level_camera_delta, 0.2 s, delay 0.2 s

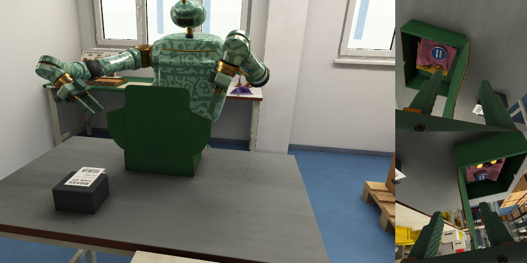R -355 288 989, 73 67 -13, 18 0 98, 50. L 51 249 925, -33 94 6, -12 2 -99, 51. Base. Camera 1296, 1 34 94, 100 -2 0

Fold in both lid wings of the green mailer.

R500500500 L497498494498506502500 B500500500
